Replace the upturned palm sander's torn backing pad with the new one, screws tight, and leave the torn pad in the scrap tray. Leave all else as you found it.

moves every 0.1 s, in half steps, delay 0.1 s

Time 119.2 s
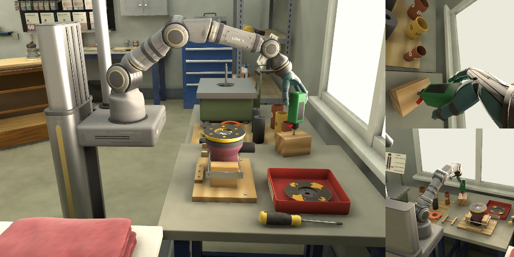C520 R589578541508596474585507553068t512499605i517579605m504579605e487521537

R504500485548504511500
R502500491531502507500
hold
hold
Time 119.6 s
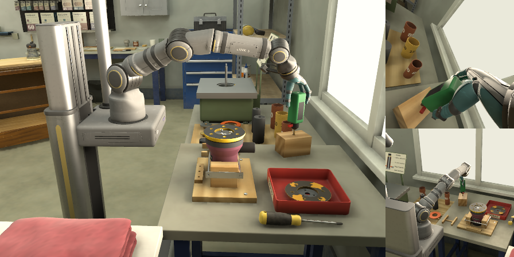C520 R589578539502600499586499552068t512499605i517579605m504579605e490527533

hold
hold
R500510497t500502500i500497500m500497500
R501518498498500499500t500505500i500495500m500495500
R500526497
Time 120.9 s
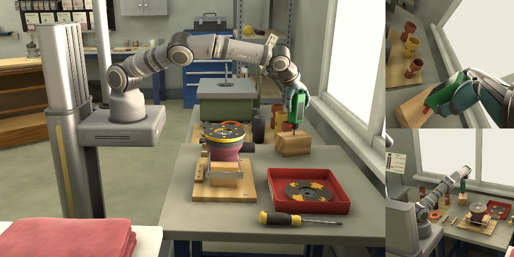C520 R589583539502600501586498551052t513507605i517572605m504570605e490530532

Rm500495500
Rm500495500
Rm500495500
Rm500495500
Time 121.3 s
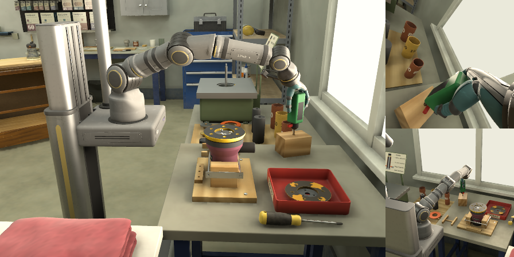C520 R589583539502600501586498551050t513506605i517573605m504564605e490530532

Rt500505500i500497500m500499500
R498500499t501517499i500489500m500496499
Rt502527495i500483498m500493497
Rt501524495i500484498m500490497
Rt502527493i500485497m500483496
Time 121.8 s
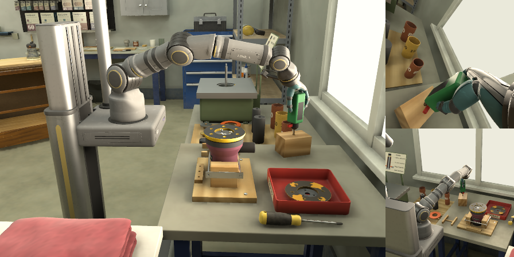C520 R589583539502600501586498552037t513514604i518564605m504563605e490529532

Rm500482496
hold
Rt501527492
hold
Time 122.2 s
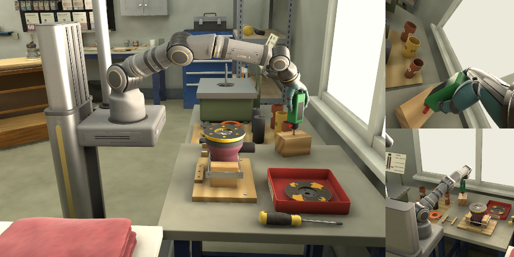C520 R589583539502600501586497552036t513514605i518563605m503562606e490529532

hold
R500486500500508500500
R500468500500516500500
R501436498500528500500
R500408497500538500500
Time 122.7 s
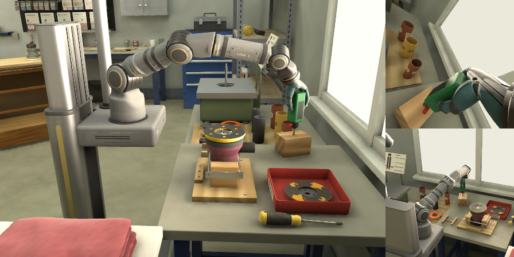C520 R590580539502600501589497546036t513513604i518562605m503562606e489526533

R500382497500550500500
R495370493500558500500
R480378484500558500500
R460396467500554500500
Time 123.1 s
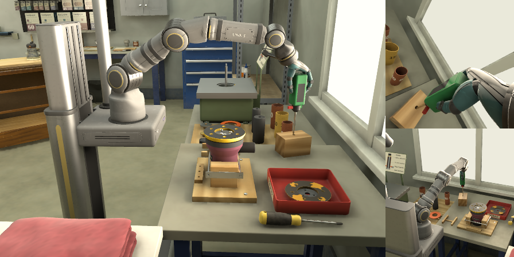C520 R589562538503600500598497519036t513513604i518562605m503562606e485516539

R434418444500550500500
R414434428500546500500
R400444417501546498500
R394448412501544498500
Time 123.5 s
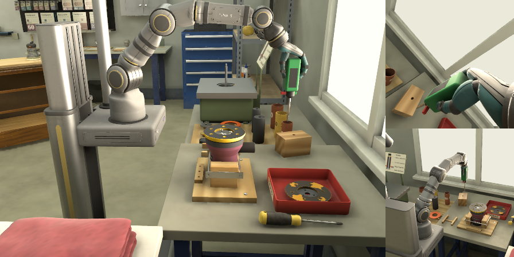C520 R579551530503600500600497495036t513513604i518562605m503562606e476507542

R393450410500544500500
R393450413500544500500
R393452410500544500500
R391454412500542500500
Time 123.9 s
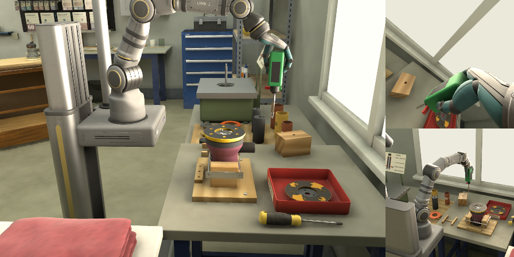C520 R563543516504600499596496471036t513513604i518562605m503562606e462497545

R391462409500534500500
R391470409500528500500t500528492m501484493
R389482408500518500500
R391492409
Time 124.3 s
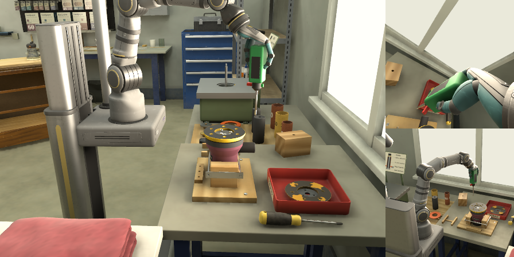C520 R545538502505600499588495453036t513513604i518562605m503561606e451493549

R399500415
R413506427502502501500
R438518450
R463526470
